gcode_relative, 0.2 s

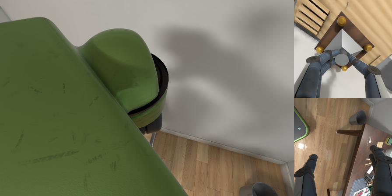R 339 -316 111, 40 -15 -90, 85 -31 43, 126, tips 0 -75 146, 12 74 147, -12 74 147. L 122 826 268, 3 -1 -100, -99 12 -4, 16, tips 0 17 145, 12 -16 146, -12 -17 146. Base. Head 68 55. Camera 59 71 998, 22 53 -82, 93 -38 0

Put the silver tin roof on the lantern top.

T2 G91 G1 X0.1 Y-0.6 Z-1.0 A0.0 B0.0 C0.0 S1.7
